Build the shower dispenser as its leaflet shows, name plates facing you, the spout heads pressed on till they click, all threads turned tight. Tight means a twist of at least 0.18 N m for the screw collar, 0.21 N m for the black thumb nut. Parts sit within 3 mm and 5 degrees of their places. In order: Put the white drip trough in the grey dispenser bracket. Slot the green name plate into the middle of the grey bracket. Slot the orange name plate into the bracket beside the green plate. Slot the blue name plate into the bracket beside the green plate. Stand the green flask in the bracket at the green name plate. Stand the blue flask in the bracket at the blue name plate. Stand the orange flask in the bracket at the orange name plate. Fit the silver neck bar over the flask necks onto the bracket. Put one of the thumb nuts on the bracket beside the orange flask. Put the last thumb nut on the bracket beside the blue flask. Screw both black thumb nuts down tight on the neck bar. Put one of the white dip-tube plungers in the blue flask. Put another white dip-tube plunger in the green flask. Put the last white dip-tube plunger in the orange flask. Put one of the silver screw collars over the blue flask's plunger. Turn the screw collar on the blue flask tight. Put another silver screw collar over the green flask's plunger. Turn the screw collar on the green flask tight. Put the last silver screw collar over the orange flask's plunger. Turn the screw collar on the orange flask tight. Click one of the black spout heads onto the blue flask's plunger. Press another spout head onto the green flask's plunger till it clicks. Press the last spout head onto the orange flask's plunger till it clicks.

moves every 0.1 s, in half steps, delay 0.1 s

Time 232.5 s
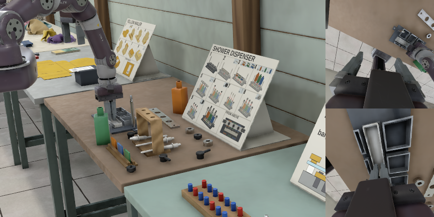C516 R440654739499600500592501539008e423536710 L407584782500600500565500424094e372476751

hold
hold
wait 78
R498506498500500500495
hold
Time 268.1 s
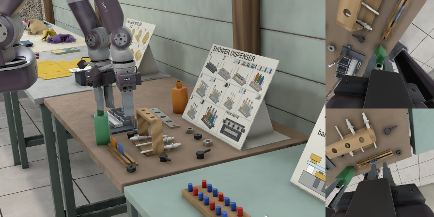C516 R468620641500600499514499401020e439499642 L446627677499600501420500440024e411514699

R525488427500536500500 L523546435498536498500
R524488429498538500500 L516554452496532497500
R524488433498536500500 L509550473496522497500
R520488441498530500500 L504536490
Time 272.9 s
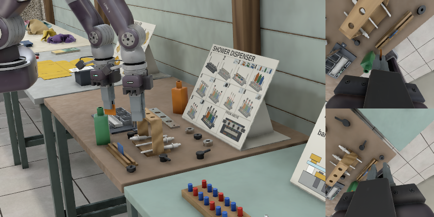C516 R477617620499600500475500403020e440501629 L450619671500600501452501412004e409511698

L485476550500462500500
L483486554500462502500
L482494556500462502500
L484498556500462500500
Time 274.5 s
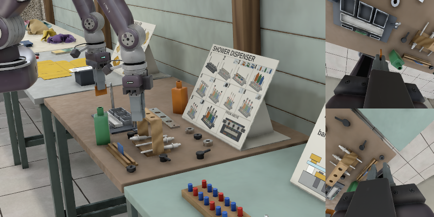C516 R477617620499600500475500403020e440501629 L437616716500600500560500420004e405497724

L484500556500462500500
L482500556500464500500
L484500556502462500500
L482500556502462500500
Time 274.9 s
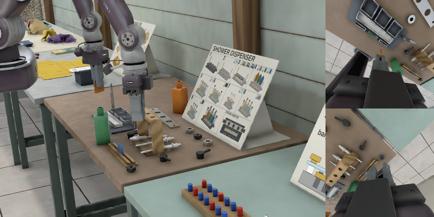C516 R477617620499600500475500403020e440501629 L435616726500600500577500437004e405496730

L482500556500462500500
L484502556500462500500
L482506556502462500500
L483512554502464500500
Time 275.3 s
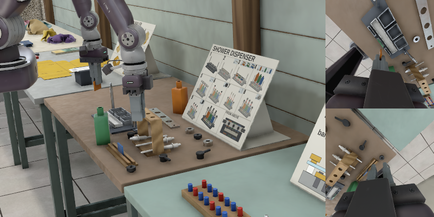C516 R477617620499600500475500403020e440501629 L431617740500600500593500464004e404495739

L485518552500462498500
L488528547500462498500
L489536539502462500500
L491544529502462500500
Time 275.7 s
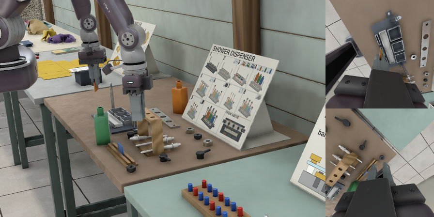C516 R477617620499600500475500403020e440501629 L428622750500600500600500492004e406500746

L492550521500462498500
L496554513500464498500
L497554508500464498500
L496552501500464500500
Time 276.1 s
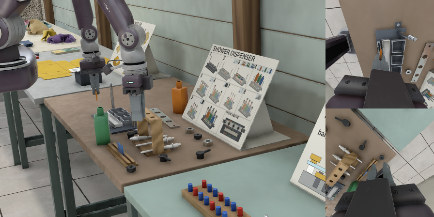C516 R477617620499600500475500403020e440501629 L428631754500600500599500517004e411507749

L498546500500468500500
L498538500500480498500
L498528500500490498500
L498514502
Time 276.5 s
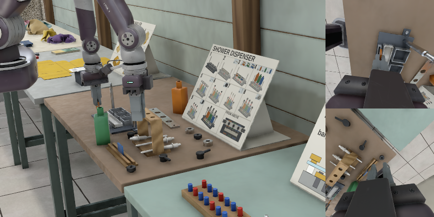C516 R477617620499600500475500403020e440501629 L427643754500600500592500539004e416517751

hold
hold
L498498500
hold
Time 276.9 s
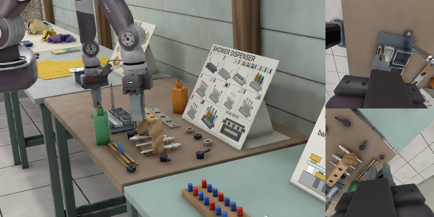C516 R477617620499600500475500403020e440501629 L427644754500600500592500539004e416518751

hold
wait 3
L496502497
L497506495500500502500
L496506497
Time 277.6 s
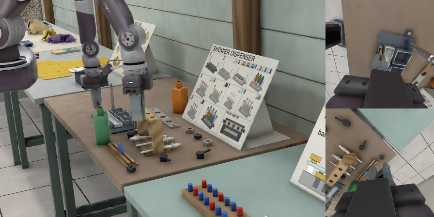C516 R477617620499600500475500403020e440501629 L427644753500600500592500539004e416518751

L498504500
L498504502
L498504502
hold
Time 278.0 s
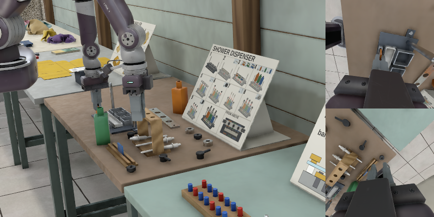C516 R477617620499600500475500403020e440501629 L427646753499600500592501539004e417519751

L498502500
Re502502498 L498504500e494508499
L498506500e494506499
Le500506500
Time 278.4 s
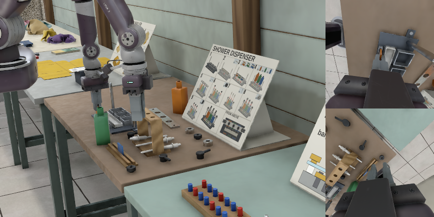C516 R477617620499600500475500403020e440501629 L427646753499600500592501539004e416520750

hold
hold
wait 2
L496500499
L496494499
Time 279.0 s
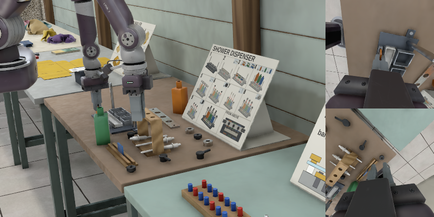C516 R477617620499600500475500403020e440501629 L427646753499600500592501539004e416520750

L498488502
L498486502
hold
hold
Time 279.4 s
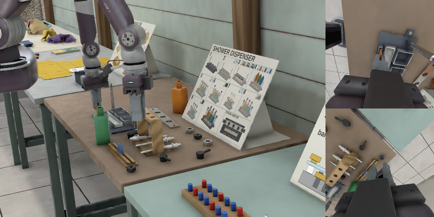C516 R477617620499600500475500403020e440501629 L427644753499600500592501539004e415518750

hold
hold
hold
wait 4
L498502500
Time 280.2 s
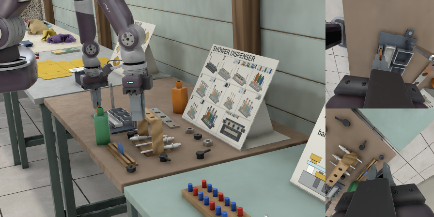C516 R477617620499600500475500403020e440501629 L427644753499600500592501539004e415518750

L498506502
L498506502
hold
L498502500
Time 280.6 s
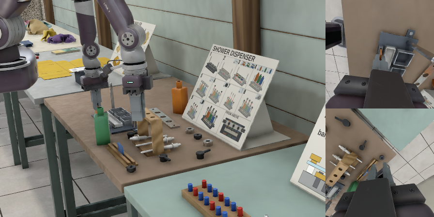C516 R477617620499600500475500403020e440501629 L427645753499600500592501539004e415519750

L498504500
hold
L498502502
L498504502
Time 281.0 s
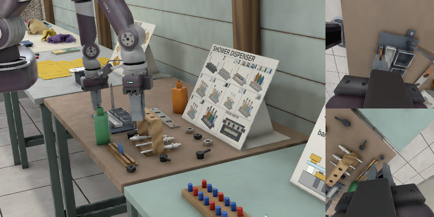C516 R477617620499600500475500403020e440501629 L427646753499600500592501539004e416520750

L498504502
L498502500
hold
hold
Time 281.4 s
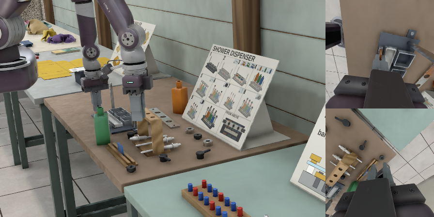C516 R477617620499600500475500403020e440501629 L427647753499600500592501539004e416521750

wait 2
L498508502
L498514502498500500516
L498510502
hold
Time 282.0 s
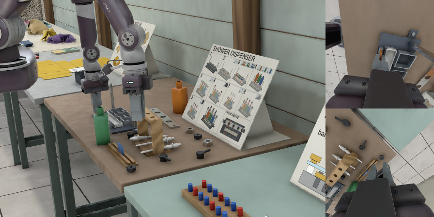C516 R477617620499600500475500403020e440501629 L427649753499600500592501539006e417522751

hold
hold
L498500500
hold
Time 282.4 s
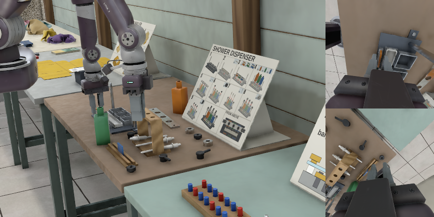C516 R477617620499600500475500403020e440501629 L427649753499600500592501539020e417523751

hold
hold
R490506512500506500504 L498478502
R481514527500512500500 L495458503500502498500
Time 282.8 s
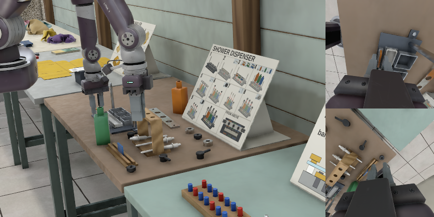C516 R477618620499600500474500403020e440501629 L427649753499600499592501539020e416521751

R468524543500520498500 L489454506500514498500
R460534556500526498500 L482458509500528500500
R454540565500530500500 L478460512500536502500
R454544569500532500500 L477458514500538502500
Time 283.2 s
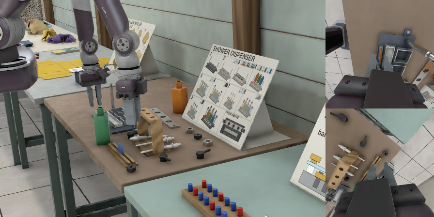C516 R470624630499600500459499409024e441503635 L425639754500600500596500526020e411513751

R451544571500532498500 L477458514500538500500
R451544571500532498500 L478458512500538500500
R455540563502530498500 L478458512500538502500
R462536554502524500500 L478458512500538502500
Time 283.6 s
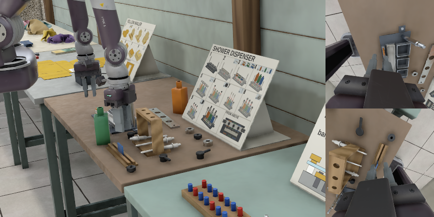C516 R460634644500600499439499421024e444509645 L420630757500600500600500498020e404504753

R476530534500514500500 L478458512500538500500
R489524516500510498500 L478458512500538500500
R493514505500526498500 L478460510500536502500
R496504499500544500500 L480464509502532502500
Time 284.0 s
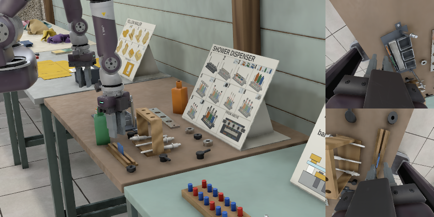C516 R456640650500600500429499429024e445513649 L416621760500600499595500470020e397496753

R498498498500554500500 L485472508502524500500
R498498500500552498500e488502500 L489482506500516500500e492490499
R500498500500532498500 L493492503
hold
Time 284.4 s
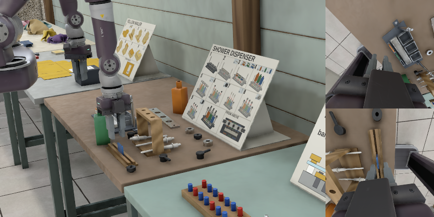C516 R456640650500600500409500460024e443514649 L413616761500600500589500455020e394493753

R498498500
hold
hold
hold
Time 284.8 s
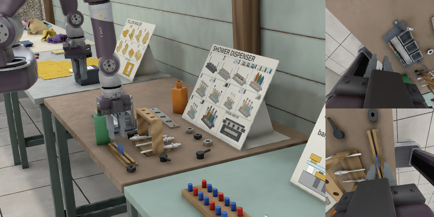C516 R456640650500600500408500461024e443514649 L413616761499600500589501455020e394493753

hold
hold
R498500498
L498498498
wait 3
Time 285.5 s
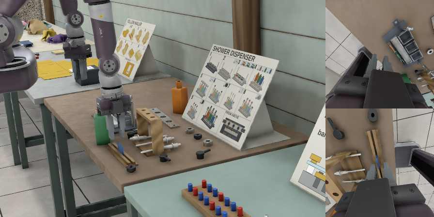C516 R456640650500600500408500461024e443514648 L413616761499600500589501455020e394493753

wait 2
R505508505 L498500500
R509520510500500502500
R507530507
R502536502
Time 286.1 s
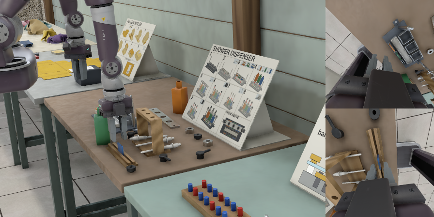C516 R457643651499600500408499461024e444516649 L413617761499600500589501455020e394493753

R500532500
R498522500
R498510500
hold
